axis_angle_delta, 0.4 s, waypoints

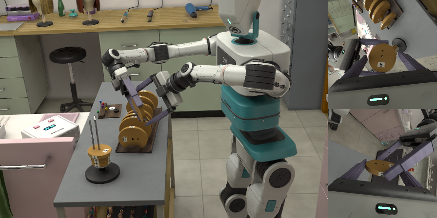R 519 90 268, -27 77 -58, 11 62 78, 114. L 513 86 275, 65 -44 -62, -28 62 -73, 117. Base. Camera 725 1531 994, -18 -88 -45, -97 23 -6

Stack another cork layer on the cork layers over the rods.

right position: 0.0 0.0 0.0; gripper: 10.2
left position: 0.3 -0.1 -0.2; rotation: -0.97 -0.25 0.03 0.4; gripper: 8.8
base: 0.0 0.0 0.0
